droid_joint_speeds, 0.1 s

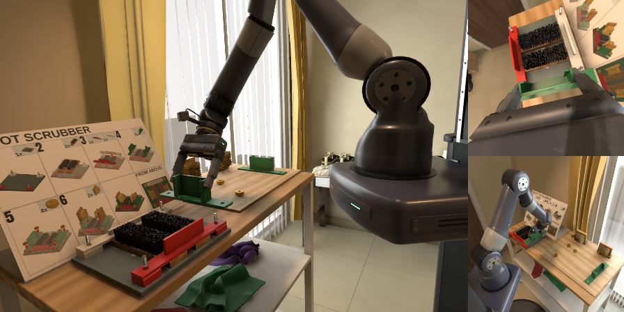R joints 31 46 98 -124 -47 -128, 499 -103 117, 36 49 -79, 81 -59 0, 100. Torso joints 536. Base. Camera 417 587 314, -4 -98 -20, -100 5 -6

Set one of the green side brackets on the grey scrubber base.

[-0.18, 0.05, -0.04, 0.10, 0.10, 0.07, 0.18, 0.000, 0.000, 0.000, 0.00]
